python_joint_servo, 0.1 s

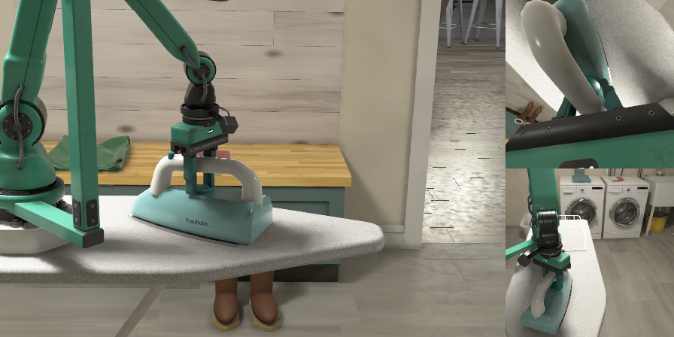R joints 36 9 133 39 -134, 254 -187 968, 0 0 -100, -99 -13 0, 41. Camera -750 -1281 1475, 69 66 -30, 69 -72 2
arm.servo_j([0.633, 0.149, 2.313, 0.679, -2.338])
arm.gripper.move(0.041)

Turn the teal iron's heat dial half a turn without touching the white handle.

arm.servo_j([0.633, 0.149, 2.313, 0.679, -2.336])
arm.gripper.move(0.056)
